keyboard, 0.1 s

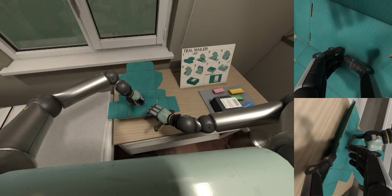R 33 579 286, -59 62 52, -46 -79 41, 32, tips 0 -26 145, 23 23 146, 0 23 146, -23 23 146. L -56 647 412, 34 93 16, -84 38 -40, 4, tips 0 11 144, 23 -10 147, 0 -11 147, -23 -10 147. Base. Head -5 55. Camera 670, 0 82 57, 100 0 0

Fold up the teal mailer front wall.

R> a1 f1 w10 x9 L> z20
